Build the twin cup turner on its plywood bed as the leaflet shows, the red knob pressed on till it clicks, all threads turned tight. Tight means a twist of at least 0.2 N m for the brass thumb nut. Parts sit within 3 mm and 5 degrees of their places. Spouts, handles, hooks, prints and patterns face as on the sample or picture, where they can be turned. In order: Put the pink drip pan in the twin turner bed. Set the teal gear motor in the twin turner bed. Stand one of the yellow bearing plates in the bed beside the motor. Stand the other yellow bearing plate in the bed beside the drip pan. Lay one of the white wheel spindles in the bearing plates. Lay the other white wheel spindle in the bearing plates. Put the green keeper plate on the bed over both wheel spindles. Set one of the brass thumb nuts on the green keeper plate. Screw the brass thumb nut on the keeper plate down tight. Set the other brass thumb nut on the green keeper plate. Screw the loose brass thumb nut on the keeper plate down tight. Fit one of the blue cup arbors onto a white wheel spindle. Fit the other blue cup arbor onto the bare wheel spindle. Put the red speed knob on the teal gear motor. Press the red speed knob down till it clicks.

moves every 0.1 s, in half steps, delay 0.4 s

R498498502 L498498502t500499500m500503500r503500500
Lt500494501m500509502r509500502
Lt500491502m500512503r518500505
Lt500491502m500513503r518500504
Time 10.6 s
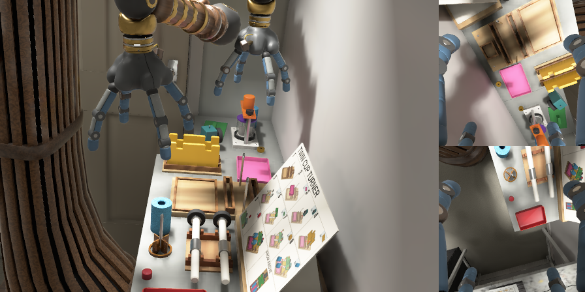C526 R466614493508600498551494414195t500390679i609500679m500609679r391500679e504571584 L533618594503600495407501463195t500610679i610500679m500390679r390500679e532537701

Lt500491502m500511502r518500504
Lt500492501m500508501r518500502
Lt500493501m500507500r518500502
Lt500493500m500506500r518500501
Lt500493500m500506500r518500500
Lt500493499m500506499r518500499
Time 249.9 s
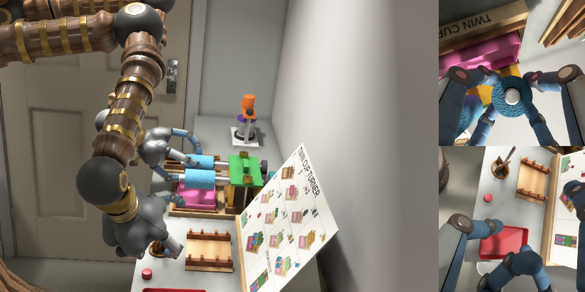C526 R478663462528582550587500451045t500468679i609500679m500532679r526500613e457564522 L494681591586548519463533587053t500536677i536500677m500463678r462500677e456567640

L504500503
L500500502
L493500503
L490498502
Li471502487m494534481
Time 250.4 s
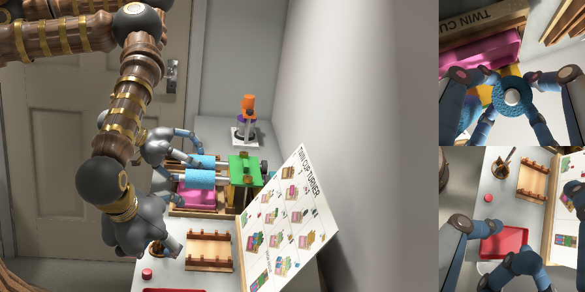C526 R478663462528582550587500451045t500468679i609500679m500532679r526500613e457564522 L495681591586548519463533587053t500536677i536500677m500463678r463500677e456566640

hold
hold
hold
Lt500485494i478501491m496527487r527497487
Lt500495498i492501497m498510496r510499496
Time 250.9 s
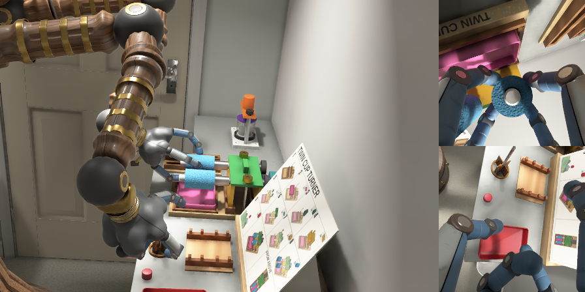C526 R478663462528582550587500451045t500468679i609500679m500532679r526500613e457564522 L494681592586548519463533587053t500536677i536500677m500463678r463500677e456566640

Lt500501500i501500500m500499500r499500500
Lt500501500m500499500r499500500
Lt500501500i501500500m500499500r499500500
Lt500502500i501500500m500499500r499500500
Lt500506500i507501500m500494500r495500500
Lt500508500i509501500m500492500r492500500
Lt500506501r494500501
Lt500503501
hold
Lt500501500
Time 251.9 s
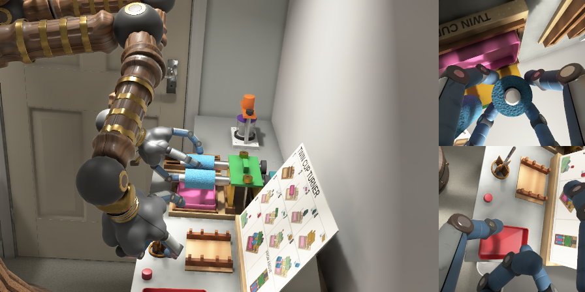C526 R478663462528582550587500451045t500468679i609500679m500532679r526500613e457564522 L494681592586548519463533587065t500542678i542500678m500457678r457500678e456566640

L494498501
L482498501
L465500501
L454500499
L452498499
L456498499
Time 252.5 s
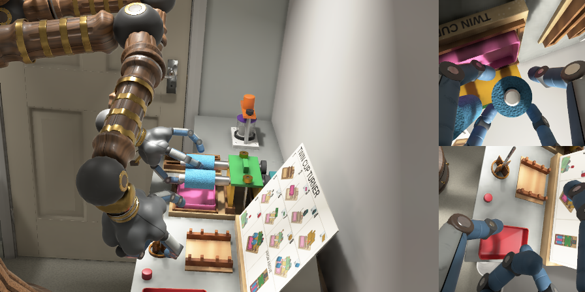C526 R478663462528582550587500451045t500468679i609500679m500532679r526500613e457564522 L493681592586548519463533587076t500547678i548500678m500452678r453500679e456566639

L464500501
L478500501
hold
L498500502
hold
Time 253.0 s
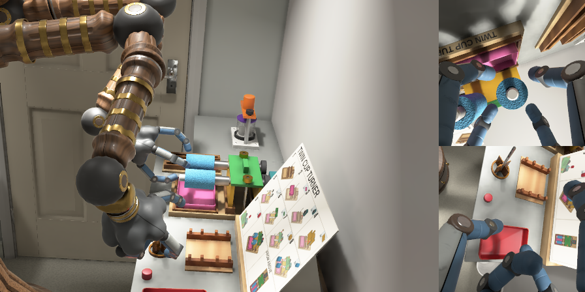C526 R478663462528582550587500451045t500468679i609500679m500532679r526500613e457564522 L482681591586548518463533587076t500548678i548500678m500452678r453500679e457570636

L494498501
L476498500e500514498
L453498501e503522496
L435498500e504530486
L425500499e505540479
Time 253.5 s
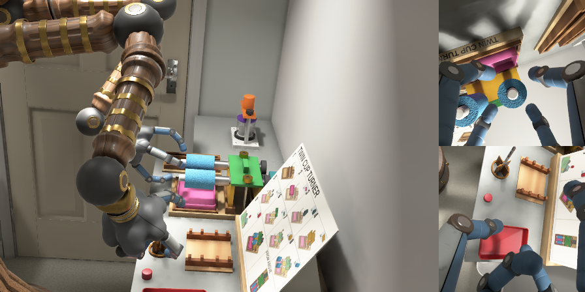C526 R478663462528582550587500451045t500468679i609500679m500532679r526500613e457564522 L480681591586548519463533587076t500548678i548500678m500452678r453500679e457570636

L433500500e504536474
L449500500e503516466
L471500502e502504476
Le500500490
hold
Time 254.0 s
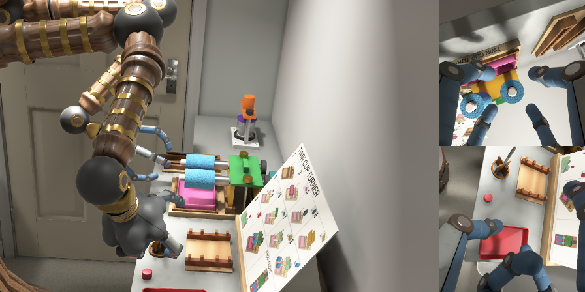C526 R478663462528582550587500451045t500468679i609500679m500532679r526500613e457564522 L467681591586548518463533587076t500548678i548500678m500452678r453500679e458577633

hold
B500501500
B501510500
B503524500
B505535500
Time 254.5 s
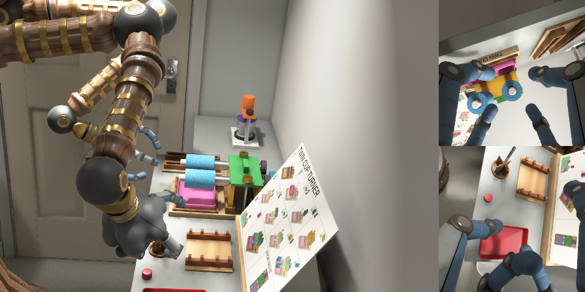C526 R478663462528582550587500451045t500468679i609500679m500532679r526500613e457564522 L460681591586548519463533587076t500548678i548500678m500452678r453500679e459579628

B505536501
B503526501
hold
hold
hold
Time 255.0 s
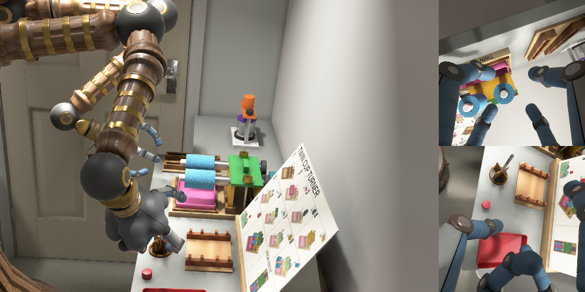C526 R479664470528581551587500451045t500468679i609500679m500532679r526500613e458564532 L461681599586548519462533587076t500548678i548500678m500452678r453500679e460579637

hold
hold
hold
hold
hold
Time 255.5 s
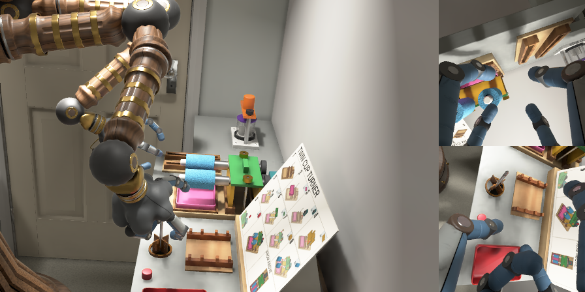C526 R479664476528582550587500451045t500468679i609500679m500532679r526500613e459564537 L462681605586548519463533587076t500548678i548500678m500452678r453500679e461579643

hold
hold
R489514504500504500500 L508494513
R478532511500508500500 L519490531500500502500
R470546514500512500500 L530488545499498504500
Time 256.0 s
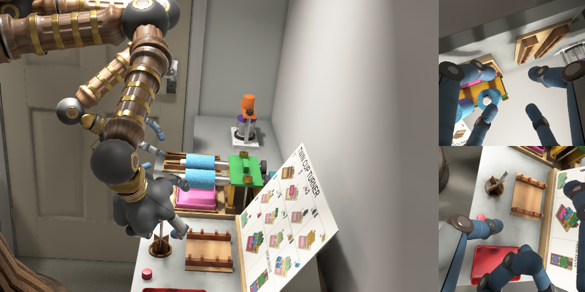C526 R480663478528582550587500451045t500468679i609500679m500532679r526500613e459564538 L462681607586548519462533586076t500548678i548500678m500452678r453500679e460579644

R465554515500514500500e504528503 L537486552499498506500
R463560515500516500500e504530503 L540482555
R464558513500516500500e503534505 L540482555499500504500e479440574
R470546512500512500500e503530505 L538482552499498506500e472458593
R478534509498508500500e501522504 L537484550499498506500e465482608
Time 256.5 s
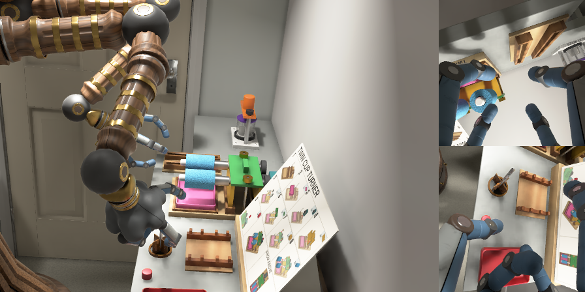C526 R476670479531582549584500446045t500468679i609500679m500532679r526500613e460568539 L466680612585549519461533586076t500548678i548500678m500452678r453500679e460573649

R487518506 L530488543e468494600
L521488532500500502500e472502577
L510492516e483502544
hold
L498498498
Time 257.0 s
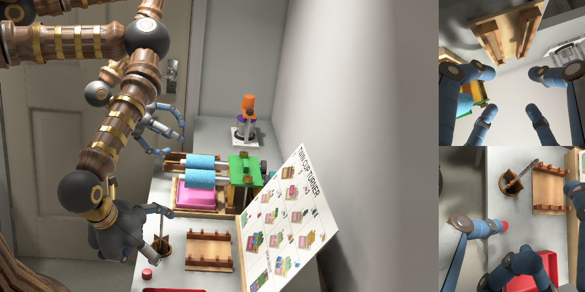C526 R468685482537582545577500436045t500468679i609500679m500532679r526500613e461575539 L477676627582554520458531586076t500548678i548500678m500452678r453500679e453560672

hold
hold
hold
R498498502
R497498504
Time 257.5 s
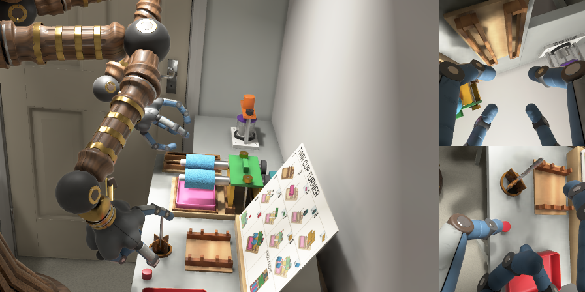C526 R468685482537582544577500436045t500468679i609500679m500532679r526500613e461576539 L481674631581555520458531586076t500548678i548500678m500452678r453500679e449560683

hold
hold
hold
R501514504
R505530509
R508540511
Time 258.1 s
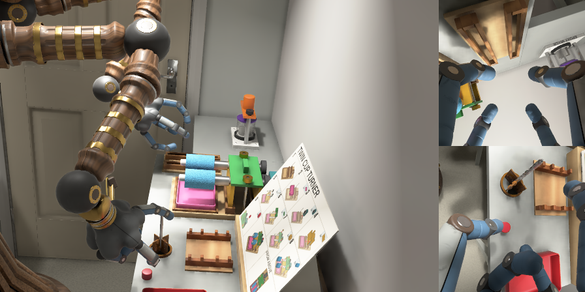C526 R468685483537582544577500436045t500468679i609500679m500532679r526500613e460576540 L481674631581554520458531586076t500548678i548500678m500452678r453500679e449560683

R509544509500502500500
R506544511e502522502
R505540509500500500500
R505532507
R501526506
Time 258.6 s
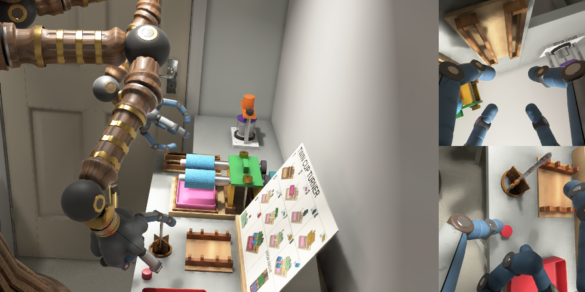C526 R470692485537582544577500436045t500468679i609500679m500532679r526500613e461580540 L481674631581554520458531586076t500548678i548500678m500452678r453500679e449560683

R501510504
hold
R498498500
hold
hold
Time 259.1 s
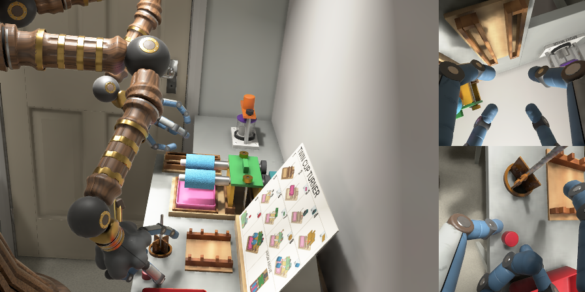C526 R471702487536582545577501436045t500468679i609500679m500532679r526500613e461586540 L481674631581554520458531586076t500548678i548500678m500452678r453500679e449560683

hold
Rt500512500i493500501m500493500
Ri488500503
Ri488500503m500492500
Ri489500502m500490498
Ri492500501m500490497
Ri493500500m500489496
Rt500502499i493500500m500489496
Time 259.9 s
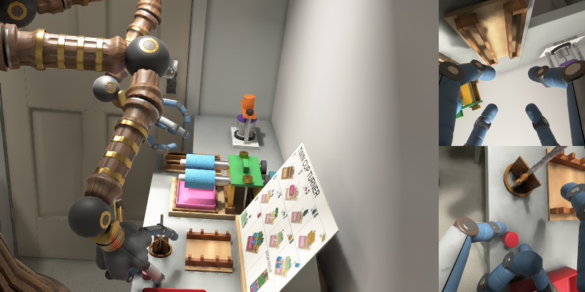C526 R471702487537582544577500436031t500477679i603500680m500528679r526500613e461586541 L481674631581554520458531586076t500548678i548500678m500452678r453500679e449560683

Ri494500500m500489497
Rt500506497i494500499m500489496
Rt500508496i494500499m501488495
Rt500511495i494500499
Rt500513494i494500499
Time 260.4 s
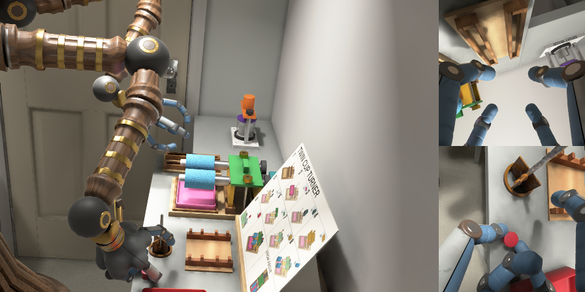C526 R471702487537582544577500436020t500478680i590500682m500518677r526500613e461586541 L481674631581554520458531586076t500548678i548500678m500452678r453500679e449560683

R498496500
R498478502
R501456504
R507438509500502500500e495452521
R514428516500504500500e491438531
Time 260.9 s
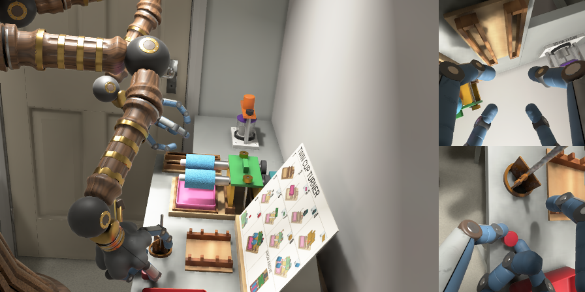C526 R471702487537582544577500436019t500479679i580500681m501518679r526500613e461586541 L481674631581554520458531586076t500548678i548500678m500452678r453500679e449560683

R520416525500506500500e484428540
R528410531500508500500e477422547
R533408537502510500500e471422558
R536412544502512500500e465424559 L498498500
R547426552500514500500e458432564
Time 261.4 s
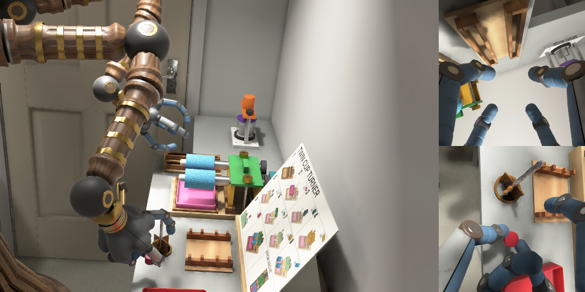C526 R473689489537582543576500435019t500480679i578500680m501519680r526500613e459576545 L481674631581554520458531586076t500548678i548500678m500452678r453500679e449560683

R555440561500516500500e453466582
R560452568500518500500e449492593
R564464573500518500500
R567472575500518498500
R569480575500520498500e449518579
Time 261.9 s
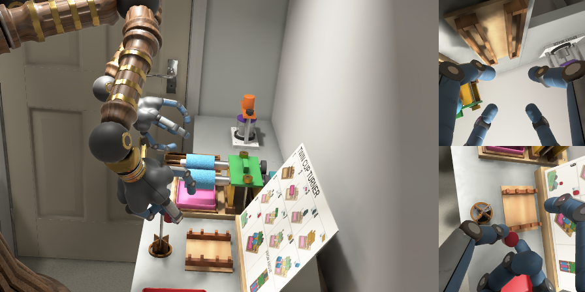C526 R484666500542582539568501427019t500480679i578500680m501519680r526500613e450554562 L481674631581554520458531586076t500548678i548500678m500452678r453500679e449560683

R567488575500522498500e452532576
R569494577500520498500e454514562
R569494575500520498500e460506547
R567498575500520498500e463508541
R567500575500522498500e469510534
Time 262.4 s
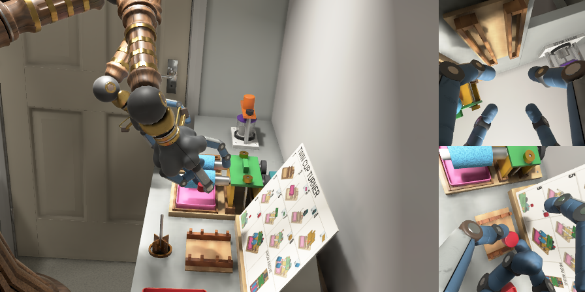C526 R503656520547582531554501416019t500480679i578500680m501519680r526500613e435552585 L481674631581554520458531585076t500548678i548500678m500452678r453500679e449560683

R569500575500522498500e473512528
R569502575500520498500e480516523
R569504575500520498500e487520518
R569506575500520498500e494524513
R567510575500520500500e500532510
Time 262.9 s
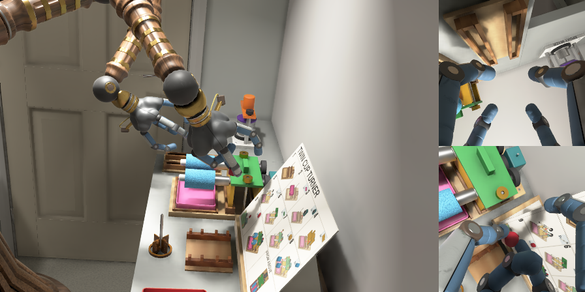C526 R523655542553582522536502407019t500480679i578500680m501519680r526500613e424554599 L481674631581554520458531585076t500548678i548500678m500452678r453500679e449560682

R568518573500520500500e507538505
R566526569498520498500e514550502
R560536560498518498500e518560499
R549546550500514498500e521564495
R530550529500508498500e519556493
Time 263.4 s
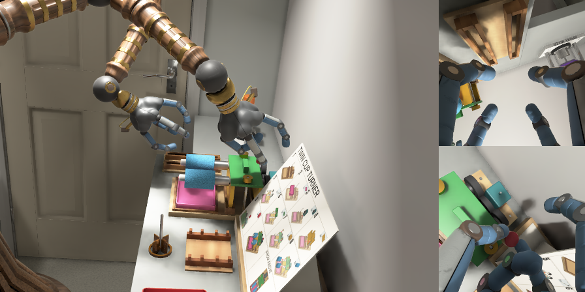C526 R545657566556582510515502401019t500480679i578500680m501519680r526500613e420560604 L481674631581554520458531585076t500548678i548500678m500452678r453500679e449560682

R511546510
R500528498
R497508495
hold
hold
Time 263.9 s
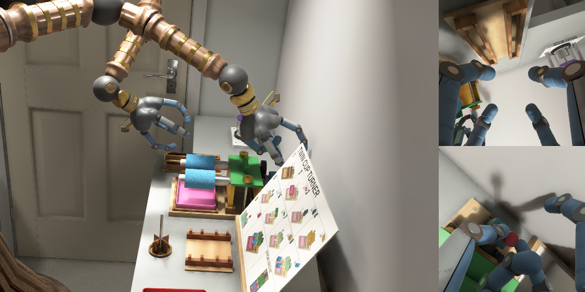C526 R558668580557582502502502400019t500480679i578500680m501519680r526500613e423573604 L481675631581555520458531585076t500548678i548500678m500452678r453500679e449560682

hold
hold
R497498495
R497498493
hold
hold
